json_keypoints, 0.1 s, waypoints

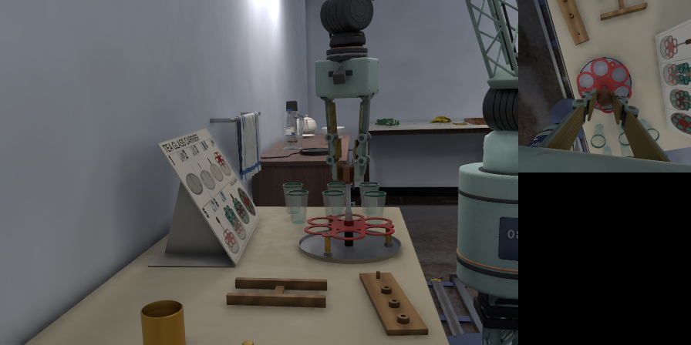R 426 -450 183, 0 0 -100, -30 -95 0, 37. Camera 1535 -396 358, -96 -22 -16, -22 97 -4
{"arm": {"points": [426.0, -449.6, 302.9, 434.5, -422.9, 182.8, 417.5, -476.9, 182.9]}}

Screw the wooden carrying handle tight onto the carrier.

{"arm": {"points": [425.7, -449.0, 302.9, 437.3, -412.6, 182.8, 413.8, -485.7, 182.9]}}
